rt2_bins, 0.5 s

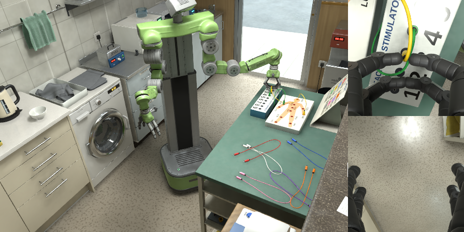R 397 -342 912, -2 3 -100, 87 48 0, 126, tips 18 -74 147, 18 74 147, -18 74 147, -18 -74 147. L 222 621 888, 18 -11 -98, -56 -83 -1, 6, tips 18 10 130, 18 -12 130, -18 -6 128, -18 5 128. Base. Camera 1975 -508 2111, -80 17 -57, 27 96 -9

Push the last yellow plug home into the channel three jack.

0 128 127 128 128 128 128 0 128 128 128 128 128 128 128 128 128 128 128 128 128 126 113 128 128 128 255 128 130 130 128 123 131 128 124 130 128 132 130 128 128 128
